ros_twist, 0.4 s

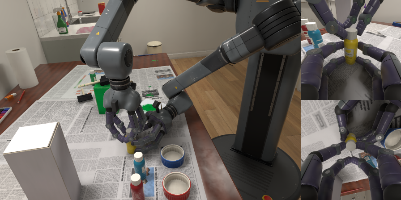R 706 -241 95, 2 -1 -100, -38 93 -2, 19, tips 22 -19 175, 22 20 175, -22 7 175, -22 -6 175. L 679 -248 36, 97 -14 -19, -14 -99 0, 26, tips 22 22 175, 22 -23 175, -22 -22 175, -22 22 175. Camera 1059 197 536, -64 -58 -49, -64 76 -7

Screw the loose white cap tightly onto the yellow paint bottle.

right_twist: {linear: {x: 0.006, y: -0.014, z: -0.001}, angular: {x: 0.02, y: -0.01, z: -0.69}}
right_gripper: {position: 0.005}
right_thumb: {thumb_x: 0.000, thumb_y: 0.000, thumb_z: 0.000}
right_index: {index_x: 0.000, index_y: 0.000, index_z: 0.000}
right_middle: {middle_x: 0.000, middle_y: 0.000, middle_z: 0.000}
right_ring: {ring_x: 0.000, ring_y: 0.000, ring_z: 0.000}
left_twist: {linear: {x: 0.000, y: 0.000, z: 0.000}, angular: {x: 0.00, y: 0.00, z: 0.00}}
left_gripper: {position: 0.011}
left_thumb: {thumb_x: 0.000, thumb_y: 0.000, thumb_z: 0.000}
left_index: {index_x: 0.000, index_y: 0.000, index_z: 0.000}
left_middle: {middle_x: 0.000, middle_y: 0.000, middle_z: 0.000}
left_ring: {ring_x: 0.000, ring_y: 0.000, ring_z: 0.000}
